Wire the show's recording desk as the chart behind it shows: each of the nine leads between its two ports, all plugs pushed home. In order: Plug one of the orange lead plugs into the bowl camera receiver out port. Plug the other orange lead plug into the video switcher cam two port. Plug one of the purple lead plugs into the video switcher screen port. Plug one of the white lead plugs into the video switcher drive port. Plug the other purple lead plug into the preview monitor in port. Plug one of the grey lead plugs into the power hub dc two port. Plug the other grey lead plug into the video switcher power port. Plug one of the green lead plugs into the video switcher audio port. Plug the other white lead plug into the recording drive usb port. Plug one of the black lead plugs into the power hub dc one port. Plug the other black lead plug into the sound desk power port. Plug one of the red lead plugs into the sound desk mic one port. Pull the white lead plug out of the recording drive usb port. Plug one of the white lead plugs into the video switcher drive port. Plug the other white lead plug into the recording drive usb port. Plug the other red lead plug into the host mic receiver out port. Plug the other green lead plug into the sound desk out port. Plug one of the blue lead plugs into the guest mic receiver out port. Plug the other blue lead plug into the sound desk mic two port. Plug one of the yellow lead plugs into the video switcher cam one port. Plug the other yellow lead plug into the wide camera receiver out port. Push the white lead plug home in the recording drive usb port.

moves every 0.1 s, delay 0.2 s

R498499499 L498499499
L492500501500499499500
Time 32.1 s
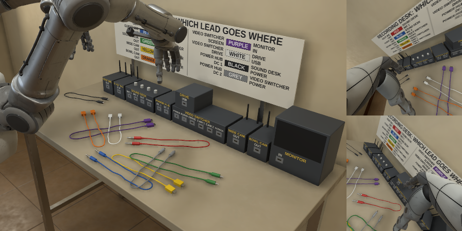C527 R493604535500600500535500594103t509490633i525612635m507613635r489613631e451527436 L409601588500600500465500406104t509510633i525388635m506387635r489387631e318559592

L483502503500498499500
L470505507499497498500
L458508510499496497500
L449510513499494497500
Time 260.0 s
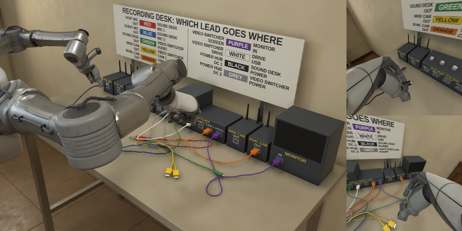C527 R508629495494591542599501512010t517532622i518569624m507547580r489543571e461578386 L418652626545589499527486405000t518461622i520438624m507452568r489453560e322600632

B500489500
B500475500
B500461501
L503498495500499501500 B500450501
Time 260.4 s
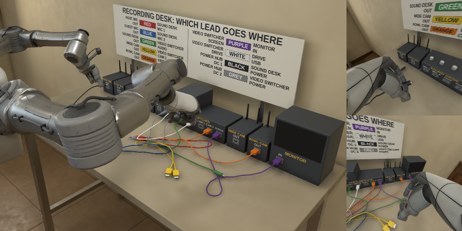C527 R509628494495591541599500512010t517532622i518569624m507547580r489543571e465578383 L419653625545589499527485405000t518461622i519439623m507452568r489453560e325600629

B500444500
B499444500
B499450501
B500461501
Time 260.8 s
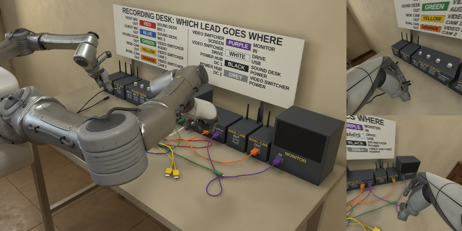C527 R525629479494591542599501512010t517532622i518569624m507547580r489543571e481578368 L436652610544590499528485405000t518461622i519439623m507452568r489453560e341600614

R495497503500500499500 B500476500
hold
hold
R496497501
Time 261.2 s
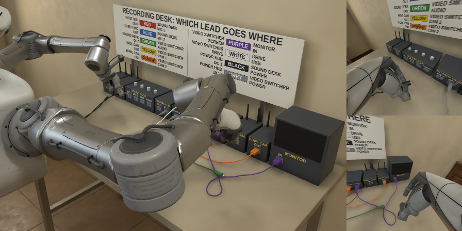C527 R536629469494590542599501512010t517532622i518569624m507547580r489543571e489578361 L446652600544590500528486405000t518461622i519439623m507452568r489453560e349600606

hold
hold
hold
hold
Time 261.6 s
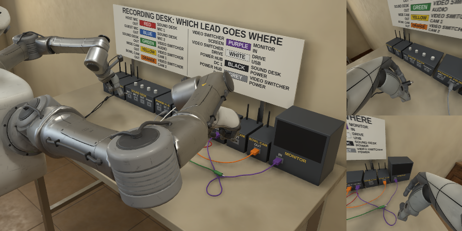C527 R535629470495591542599500512010t517532622i518569624m507547580r489543571e489578361 L445653601544590499528485405000t518461622i519439623m507452568r489453560e349600606

hold
L502502500499497499500
L508506499499493499500
L516510497498489499500
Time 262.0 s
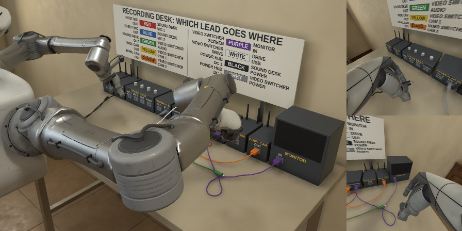C527 R535629470494591542599500512010t517532622i518569624m507547580r489543571e489578361 L445653601544590500529485405000t518461622i519439623m507452568r489453560e350601606

L521513497497485499500
L524515497497483498500t501490497i501509495
L524516497497482498500t502488496i502511494
L524516497497482498500t502486495i503513493
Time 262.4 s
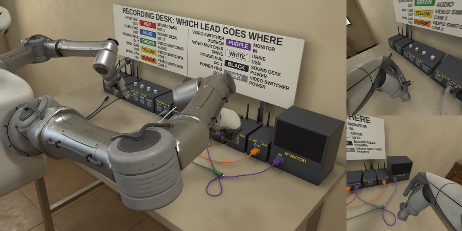C527 R535629470494591542599500512010t517532622i518569624m507547580r489543571e489578361 L453657600545589504545481412000t518461622i519439623m507452568r489453560e363606604

L524516498497482498500t502484494i503515492e540505486
L526519502498483498500t502483493i502517490e536504486
L526521506498486498500t502481491i502519488
L523523511499492498500t502481491
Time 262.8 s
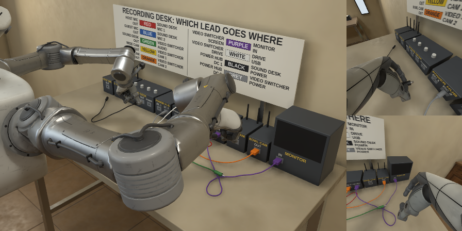C527 R535629470495591542599500512010t517532622i518569624m507547580r489543571e489578361 L463665600546588512565476428000t518460622i521439623m507452568r489453560e378609598

L519522516500497499500t503480491i503520488
L513517516t503480491i504519489
L509512513500500499500t503480491
L506506509t503480491
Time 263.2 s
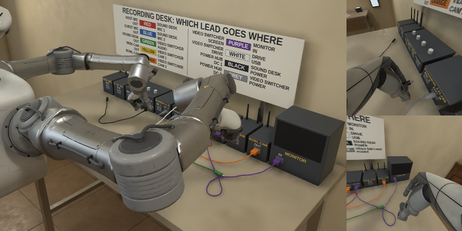C527 R535629470495591542599500512010t517532622i518569624m507547580r489543571e489579361 L473674605545588515572475436000t518460622i519439623m507452568r489453560e387614594

L505504506t503480491
L503501505t502482493i503517491
L501500503t501488496i502512495
Lt501491497i501509496
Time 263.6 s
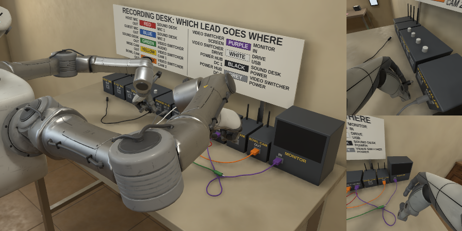C527 R535629470495591542599500512010t517532622i518569624m507547580r489543571e489579361 L477677608545588515572474436000t518460622i519439623m507452568r489453560e388615593

L499499500
hold
hold
L502499502499499501500
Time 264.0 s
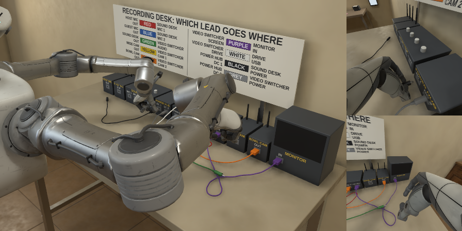C527 R535629470494591542599500512010t517532622i518569624m507547580r489543571e489579361 L477677609546588516572474436000t518461622i519439624m507452568r489453560e389615593

L505499505498497501500
L506498506
L505498506500499501500
L503498505
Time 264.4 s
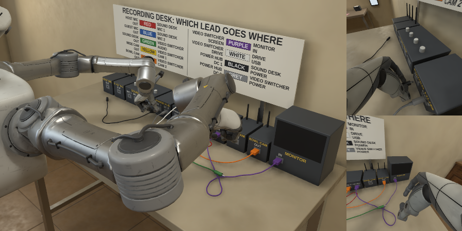C527 R535629470494591542599500512010t517532622i518569624m507547580r489543571e489579361 L479678610544588515574474438000t518461622i519439624m507452568r489453560e391615591

L501499503500500500500
L500499502t501490496i502511494
Lt502488495i503513493
Lt502486494i503515492
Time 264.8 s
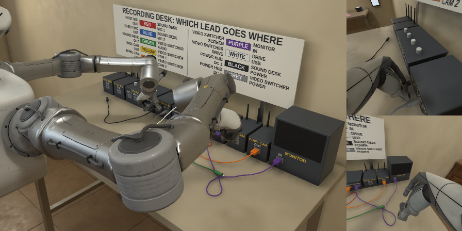C527 R535629470494591542599500512010t517532622i518569624m507547580r489543571e489579361 L480677612543589515574474438000t518461622i519438624m507452568r489453560e393614590

Lt502484493i503516491
Lt502481492i503519489
L501500502501500499500t503480491i504520488
L503500504502500498500t502480491i503520488
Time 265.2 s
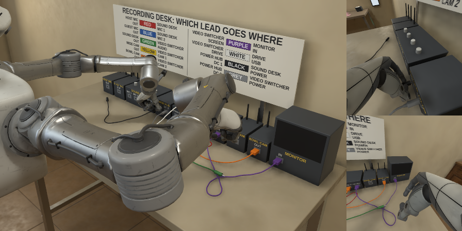C527 R535629470494591542599500512010t517532622i518569624m507547580r489543571e489579361 L480677612543589515574474438000t518460622i520439623m507452568r489453560e393614590

L504500505t503480491
L504500506t503480491
L504500505t503480491
L502499504t503480492
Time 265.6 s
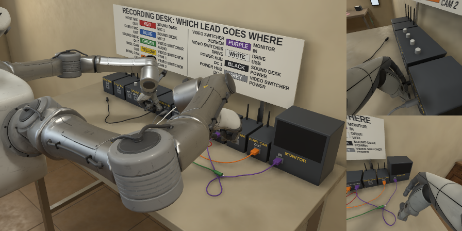C527 R535629470495591542599500512010t517532622i518569624m507547580r489543571e489579361 L481677613545588517574474438000t518460622i519439623m507452568r489453560e394615590

L501499503t503480492
L500499502t503480491
Lt503480491
Lt503480491
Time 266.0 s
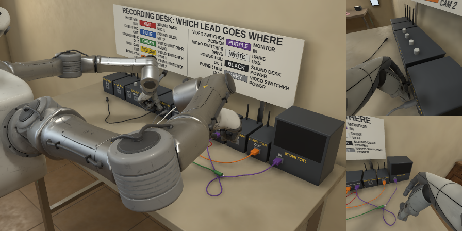C527 R535629470494591542599500512010t517532622i518569624m507547580r489543571e489578361 L481677614545588517574474438000t518460622i519439623m507452568r489453560e394615590

Lt502480491
Lt502480491
R499499500 Lt502482492i503518490
L500499501t501492497i502508496
Lt500501500i499500500
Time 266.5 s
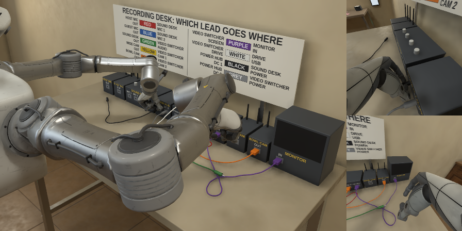C527 R535629470495591542599500512010t517532622i518569624m507547580r489543571e489579361 L481677614545588517574474438000t518460622i520439623m507452568r489453560e394615590

Li499500500
Lt500501500i499500500
Lt500501500i500500499
Lt500502500i500498500
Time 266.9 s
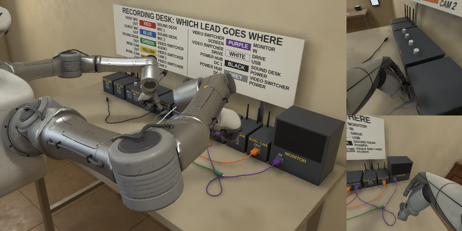C527 R535629470494591542599500512010t517532622i518569624m507547580r489543571e489579361 L482677614545588517574474438001t518462622i519437624m507452568r489453560e394614590

Lt499504500i499497500
Li499497500
Lt500501500
Lm500501504r500502504
Li500499500m500502507r500503507
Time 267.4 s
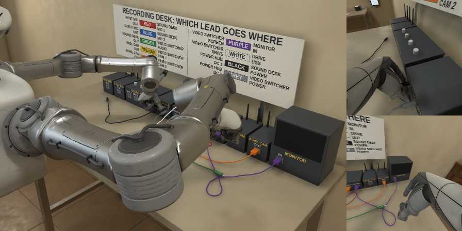C527 R535629470494591542599500512010t517532622i518569624m507547580r489543571e489579361 L482677614545588517574474438007t517466622i518434623m507452568r489453560e394614590

L498499499m500502508r500503507
Lt500501500m500500507r500501506
L498499499m500499505r500501504
L496493498m500500502r500500503
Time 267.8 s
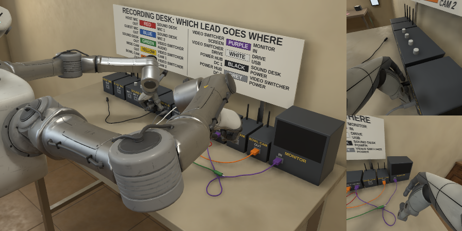C527 R535629470494591542599500512010t517532622i518569624m507547580r489543571e489579361 L482677614545588517574474438006t517465622i518433623m507454575r489456567e394614590

L494486497m500500502
L489478492r500500501
L482473486500499500500
L470474488501495501500
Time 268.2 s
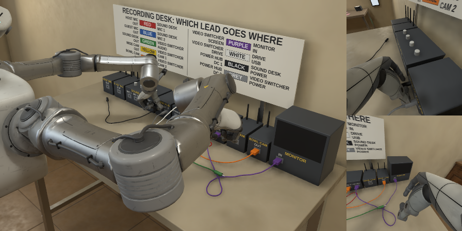C527 R535629470494591542599500512010t517532622i518569624m507547580r489543571e489579361 L480674613545588517574474438007t517466622i518433623m507453579r489456571e391612591

L458479494501490502500
L450485501501486504500e479483512
L447488506501484505500e480470511
Re502498502 L447489509502483505500e481464509
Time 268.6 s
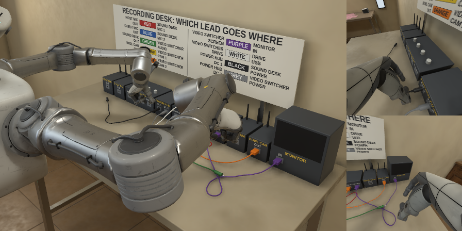C527 R535629470494591542599500512010t517532622i518569624m507547580r489543571e489579361 L467665609542588522580476444007t517466622i518433623m507453580r489457571e382606597

L447489510502482505500e480465507
L449492515501481506500e483466504
L452495522500481506500e489468501
L458499531500481506500e491477500
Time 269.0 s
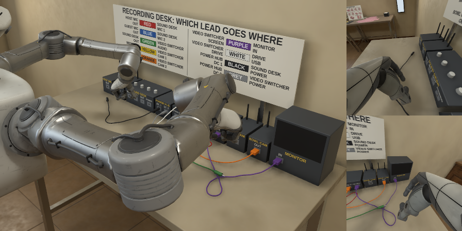C527 R535629470494591542599500512010t517532622i518569624m507547580r489543571e489579361 L445660613530589534592483464007t517466622i518433623m507453580r489457571e373591601

L463503538500481506500e495489500
L469507544500481506500e503498499
L476509548500482506500e510507498
L480512549501483505500e515515497
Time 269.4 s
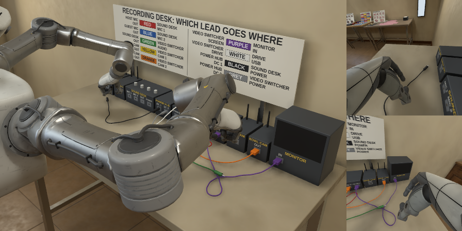C527 R535629470494591542599500512010t517532622i518569624m507547580r489543571e489579361 L428661627513591540599490490007t517466622i518433623m507453580r489457571e370585601

L481515549501485505500e519524497
L484519542501488504500
L488523531501491503500
L492524520501495501500
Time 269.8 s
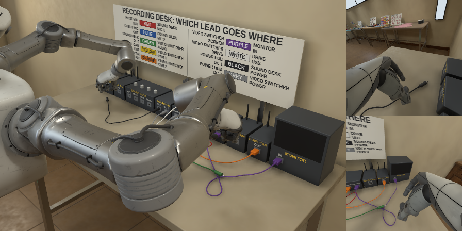C527 R535629470495591542599500512010t517532622i518569624m507547580r489543571e489579361 L420667647496591541599498514007t517466622i518433623m507453580r489457571e376593600

L495520512501498500500
L497516506
L498512503501500500500
L498508501
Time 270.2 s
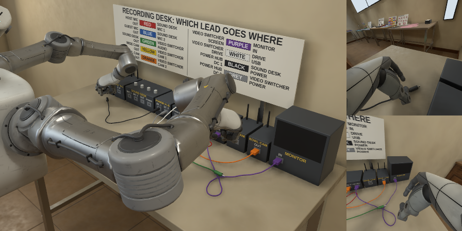C527 R535629470494591542599500512010t517532622i518569624m507547580r489543571e489579361 L417676655491591540598500521007t517466622i518433623m507453580r489457571e380601598

L499504500
hold
L498500500
hold
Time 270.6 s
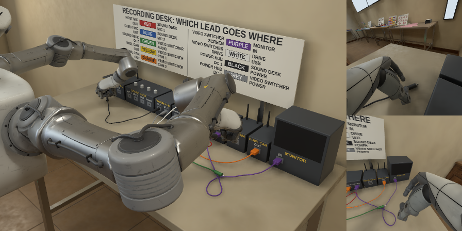C527 R535629470494591542599500512010t517532622i518569624m507547580r489543571e489579361 L417679656491591541598500521007t517466622i518433623m507453580r489457571e381603598

hold
L498506502500499500500t500501500i500499500
L498511505501498500500t500502500i500498500
L498514506501498500500
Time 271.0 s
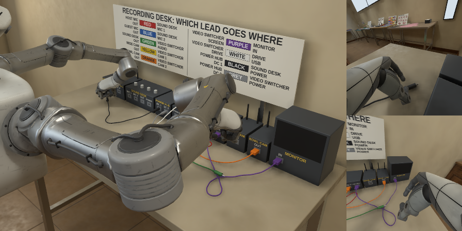C527 R535629470494591542599500512010t517532622i518569624m507547580r489543571e489579361 L417679656491591541598500521007t517466622i518433623m507453580r489457571e381604597

L498512506
L497509504
L497507503
L497505502
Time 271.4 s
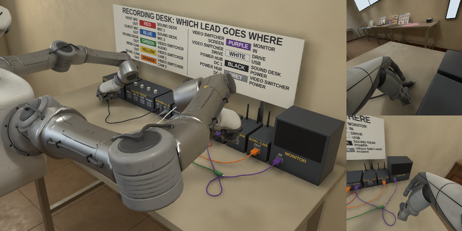C527 R535629470494591542599500512010t517532622i518569624m507547580r489543571e489579361 L416685659490590541597500523010t517468622i518431623m507453580r489457571e385609595

L498503501
Li499499501
Lt500501501
hold
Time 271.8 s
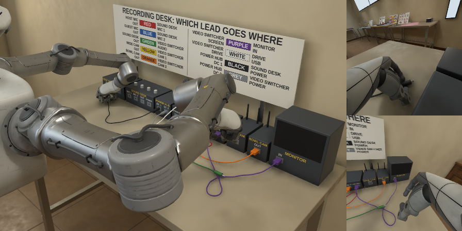C527 R535629469494591542599500512010t517532622i518569624m507547580r489543571e489578361 L416686659490590542597500524009t517468621i518431623m507453580r489457571e385610595

Li499498501
Lt500500501i500500501
Lt500497501i500504501
Lt500496501
Li501504500
Lt501496500i501505500
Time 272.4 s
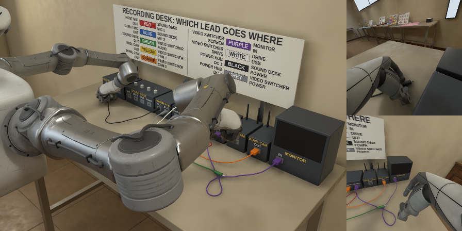C527 R535629470494591542599500512010t517532622i518569624m507547580r489543571e489578361 L416686659490590542597500523006t517466622i518434623m507453580r489457571e385610595

Lt501496500
Li500504501
Lt500497499i500503498
Lt501489496i502510494m500500497r500500497
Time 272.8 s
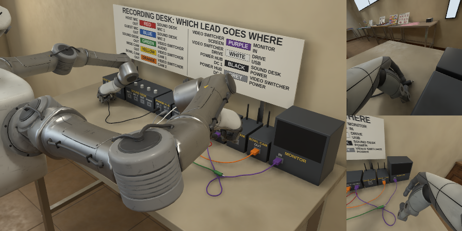C527 R535629470494591542599500512010t517532622i518569624m507547580r489543571e489578361 L416686659490590542597500523001t517463622i519438624m507453580r489457571e385610595

Lt502481492i503517490
Lt502481492i504518490m500500496r500500497
Lt501481493i502517490m500500497r500500497
Lt502482493m500500497r500500497
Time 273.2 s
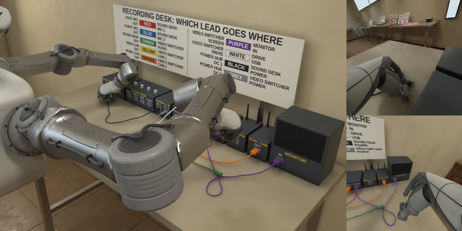C527 R535629470494591542599500512010t517532622i518569624m507547580r489543571e489579361 L416687659490590542597500523000t518461621i521439622m507453577r489457568e385611595

Lt501482494m500500497r500500497
Lt501482494m500500497r500499497
L498500499t502482493m500500497r500499497
L498493499t502482493m500500497r500499497
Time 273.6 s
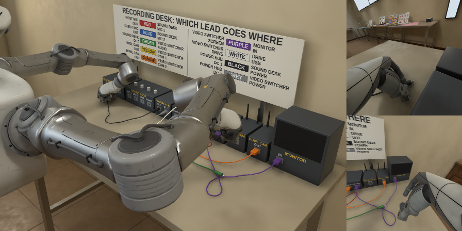C527 R535629470494591542599500512010t517532622i518569624m507547580r489543571e489579361 L416686659490590542597500523000t518461621i520439622m507453573r489456564e385610595

L498483499t502482493m500500497
L499470499t501484494i502515492m500499498r500499498
L499463496500501500500t501487496i502513494m500499498
L504461485500506499500t501489497i501511495r500498499
